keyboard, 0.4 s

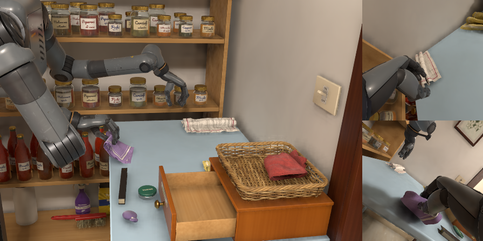R -222 563 1252, 53 84 12, 82 -54 20, 0, tips 17 40 123, 24 54 125, 6 54 124, -13 49 121. L -2 504 1508, -1 100 -1, -96 -1 -27, 31, tips 17 -23 123, 26 -70 125, 6 -71 124, -15 -71 121. Base. Camera 630, 1 36 93, 100 -4 0

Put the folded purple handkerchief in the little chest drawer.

R> d23 r47 s4 k1 q4 j3 L> x1
